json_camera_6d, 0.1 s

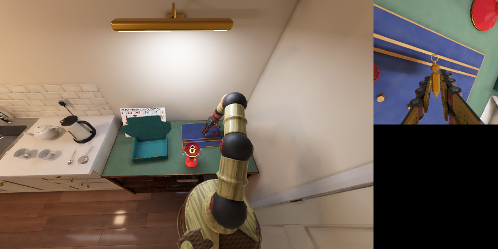R 172 71 1185, -37 67 65, -82 10 -57, 16. Base. Camera 1080, 0 -62 -78
{"arm": {"position": [0.172, 0.071, 1.185], "rotation": [0.444, 0.739, -0.506, -0.816, 0.099, -0.570], "gripper": 0.016}, "base": [0.000, 0.000, 0.000]}

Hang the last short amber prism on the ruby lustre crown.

{"arm": {"position": [0.185, 0.099, 1.152], "rotation": [0.192, 0.735, -0.650, -0.856, -0.199, -0.477], "gripper": 0.000}, "base": [0.000, 0.000, 0.000]}
